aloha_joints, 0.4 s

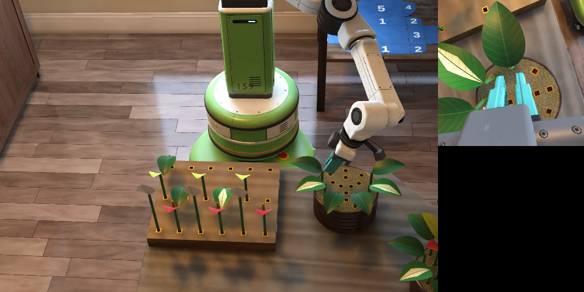R joints -70 71 102 48 -103 -81 125, 770 308 945, -7 -38 -92, -98 19 0, 16. Torso joints 583. Base. Camera 2089 247 2351, -70 -13 -71, -11 99 -8
[-1.228, 1.238, 1.784, 0.846, -1.803, -1.406, 2.177, 0.17, 0.583, 0.000, 0.000, 0.000]

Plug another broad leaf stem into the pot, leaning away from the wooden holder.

[-1.296, 1.315, 1.834, 1.155, -1.733, -1.373, 2.061, 0.23, 0.584, 0.000, 0.000, 0.000]
